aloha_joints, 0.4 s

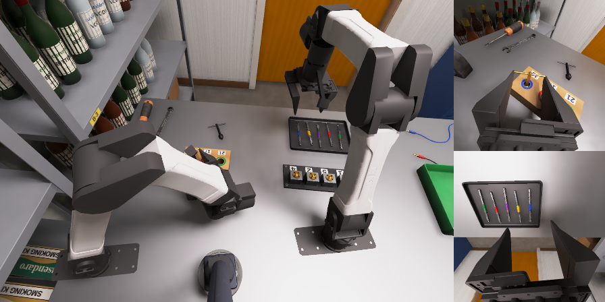R joints 1 24 74 80 92 2, 399 -297 127, 3 -3 -100, 1 100 -3, 75. L joints 75 28 118 47 159 -78, 306 58 74, 88 33 -35, 34 -94 -4, 54. Camera -88 -7 635, 58 -5 -81, -9 -100 0
[1.304, 0.494, 2.067, 0.820, 2.768, -1.355, 0.72, 0.021, 0.412, 1.298, 1.405, 1.601, 0.030, 1.00]

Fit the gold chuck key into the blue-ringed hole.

[1.305, 0.503, 2.073, 0.804, 2.797, -1.342, 0.92, 0.021, 0.412, 1.298, 1.405, 1.601, 0.030, 1.00]
